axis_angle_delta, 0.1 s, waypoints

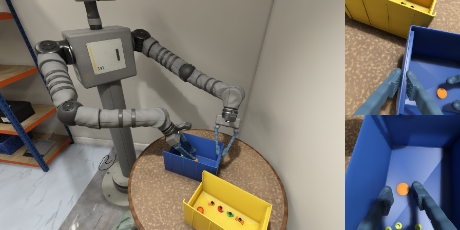R 653 115 51, 43 41 -80, 69 -73 0, 33. L 767 176 110, 28 -50 -82, -88 -48 0, 2. Camera 1058 -296 661, -67 50 -56, 61 79 -2

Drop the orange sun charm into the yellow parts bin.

right position: 1.5 1.4 -2.7; rotation: -0.17 0.88 -0.44 0.3
left position: 0.0 0.0 0.0; rotation: -0.88 0.16 -0.45 0.6; gripper: 0.0
